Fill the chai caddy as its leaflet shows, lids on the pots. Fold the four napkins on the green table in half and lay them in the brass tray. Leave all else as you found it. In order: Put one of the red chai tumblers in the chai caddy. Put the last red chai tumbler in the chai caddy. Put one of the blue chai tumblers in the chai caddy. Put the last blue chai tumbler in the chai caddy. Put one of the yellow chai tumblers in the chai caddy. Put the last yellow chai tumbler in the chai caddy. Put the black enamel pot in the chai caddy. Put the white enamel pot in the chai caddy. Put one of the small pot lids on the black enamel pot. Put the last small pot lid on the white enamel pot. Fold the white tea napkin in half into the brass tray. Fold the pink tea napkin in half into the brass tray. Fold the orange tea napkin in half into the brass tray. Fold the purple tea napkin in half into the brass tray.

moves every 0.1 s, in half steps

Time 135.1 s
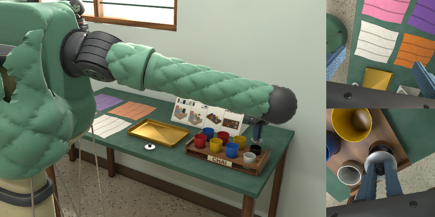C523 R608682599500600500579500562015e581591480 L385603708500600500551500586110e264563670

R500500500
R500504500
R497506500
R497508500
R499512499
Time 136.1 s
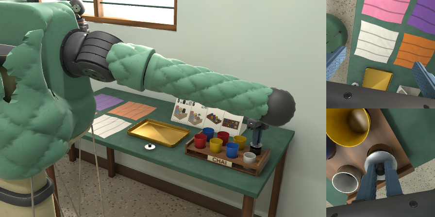C523 R608689599500600500579500562015e580594481 L385603708500600500551500586110e264563670

R497512500
R497510500
R499508499
R499502499
hold
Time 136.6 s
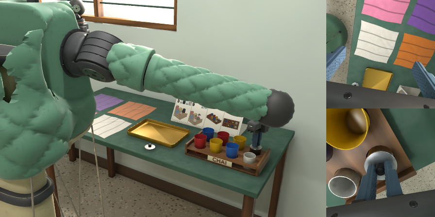C523 R608692599500600500579500562015e580595482 L385603708500600500551500586110e264563670

R499502499
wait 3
R497506500
hold
R497508497
hold
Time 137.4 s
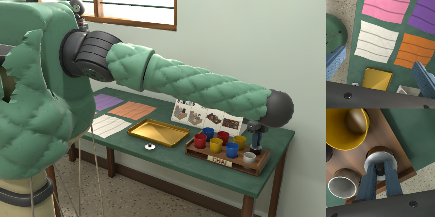C523 R608692599500600500579500562015e580595482 L385603708500600500551500586110e265563670

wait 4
R499502499
R499498499
R499494499
R497490497
R496486499
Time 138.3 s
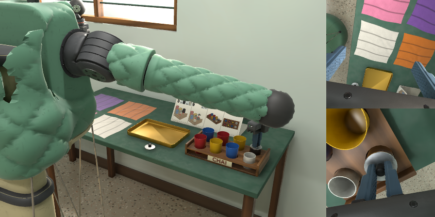C523 R608691599500600500579500562015e580595482 L385603708500600500551500586110e264563670

R496484499
hold
hold
hold
hold
R499498499
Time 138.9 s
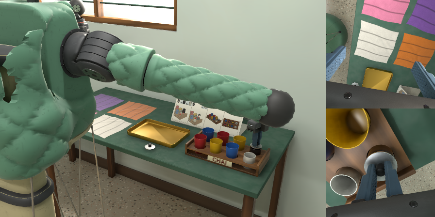C523 R608690599500600500579500562015e580595481 L385603708500600500551500586110e264563670

R499500499
R499502499
R497504500
R497506500
R497508500500502500500
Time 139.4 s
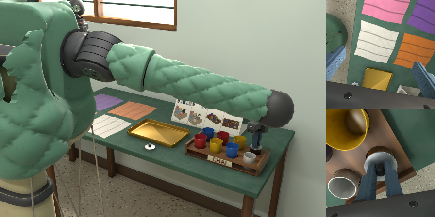C523 R608692599500600500579500562015e580595482 L385603708500600500551500586110e264563670

R499508499
R497512497
R497512497
R497512497
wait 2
R497508497
R497504497
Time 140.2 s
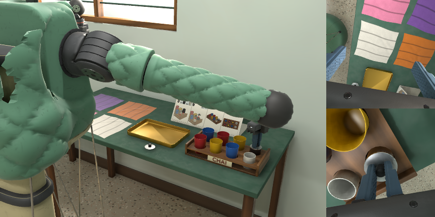C523 R608693599500600500579500561015e580596483 L385603708500600500551500586110e265563670

R497500497
R497496497
R497492497
R497488497
hold
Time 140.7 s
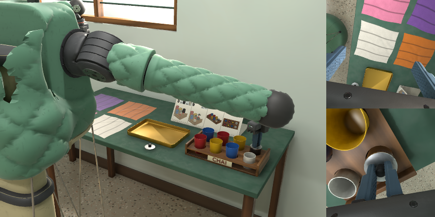C523 R608692599500600500579500561015e580596482 L385603708500600500551500586110e264563670

hold
hold
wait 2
R497498500
R499500499
R499502499
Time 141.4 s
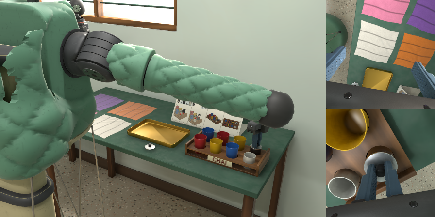C523 R608692599500600500579500561015e580596482 L385603708500600500551500586110e264563670

hold
R496500499
hold
hold
hold
R499498499500500500525
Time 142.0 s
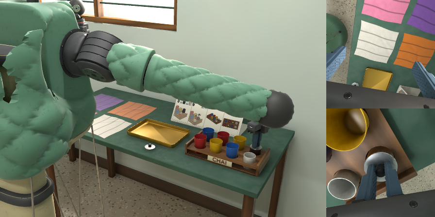C523 R608693599500600500579500561015e580596482 L385603708500600500551500586110e264563670

hold
hold
R496498499
hold
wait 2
R499482499
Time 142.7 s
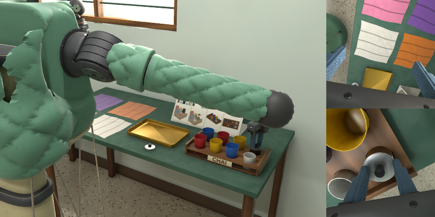C523 R608692599500600500579500561040e580596482 L385603708500600500551500586110e264563670

R496462499
R493434499e504482501
R483418501e506474500
R456426506
R424452511
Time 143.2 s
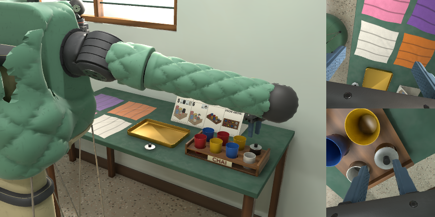C523 R602677600500600500579500561040e581589479 L385603708500600500551500586110e264563670

R407474515
R402490515
R399498515
R399496515
R399496515500498500500
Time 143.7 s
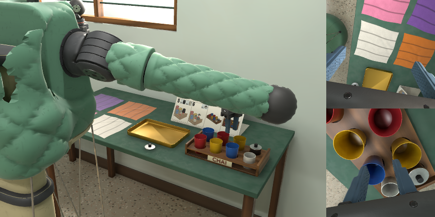C523 R576675604500600500579500561040e581591480 L385603708500600500551500586110e264563670

R399496515
R397498517e500528538
R397498517e500526544
R402498515
R403496514
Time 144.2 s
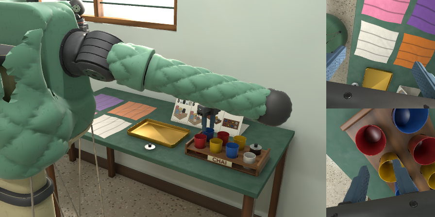C523 R549675608501600500579500562040e581596487 L385603708500600500551500586110e264563670

R397498514
R399498515
R397500517
R400504517
R400508517
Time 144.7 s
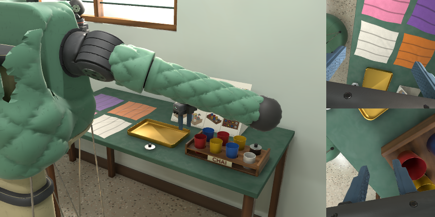C523 R522676613501600500579499562040e578607499 L385603708500600500551500586110e264563670

R404514518e484546570
R405520521
R406526525
R409532525
R415538525
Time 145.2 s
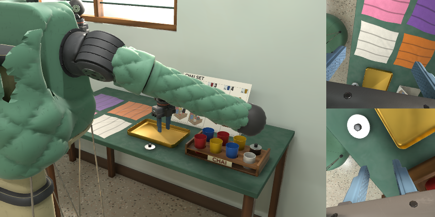C523 R497683619500600500579500562040e573620516 L385603708500600500551500586110e264563670

R419542526
R427542525
R444534519
R465522511
R482510502
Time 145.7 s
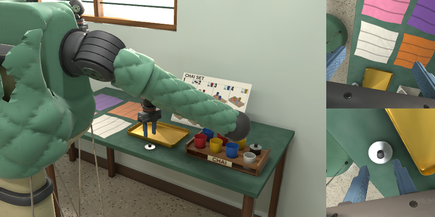C523 R482692625500600500579500562040e564632529 L385603708500600500551500586110e264563670

R496502499
hold
hold
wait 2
R503498497
R504498496
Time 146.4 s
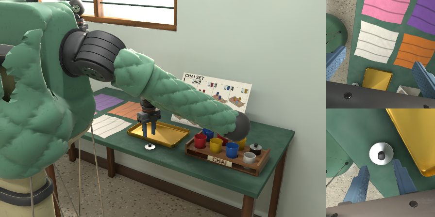C523 R482693625500600500579500562040e564633529 L385603708500600500551500586110e264563670

hold
hold
hold
R501508499
R501518499
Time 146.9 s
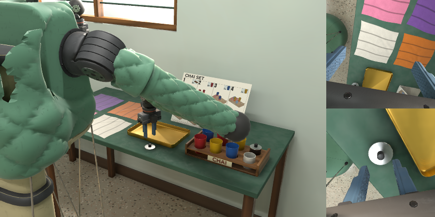C523 R483694625500600500579500562040e564633529 L385603708500600500551500586110e264563670

R501530499
R501540499
R500546497
R500544497e490512505
R500532497
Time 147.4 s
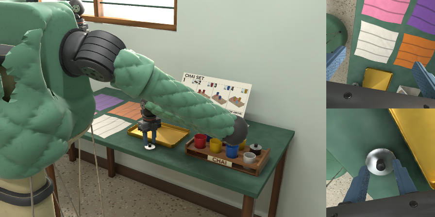C523 R483705625500600500579500562040e562636528 L385603708500600500551500586110e264563670

R501522499
R501512499
hold
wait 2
R500496497500500500495
hold
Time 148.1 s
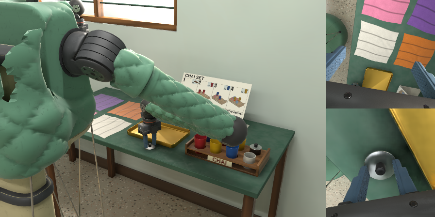C523 R483708625500600500579500562040e561637528 L385603708500600500551500586110e264563670

hold
hold
R501498499500500500495
hold
R500498497501500501495
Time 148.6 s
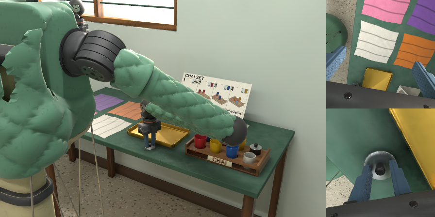C523 R483708625500600500579500562025e561637528 L385603708500600500551500586110e264563670

R500498497
R500498497500500500495
hold
R501498499500500500495
hold
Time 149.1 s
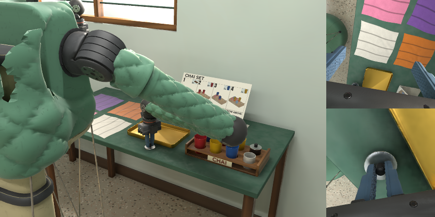C523 R483708625500600500579500562016e561637528 L385603708500600500551500586110e264563670

R501498499500500500495
R500498497
R500498497500500500495
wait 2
R500482497
R500464497
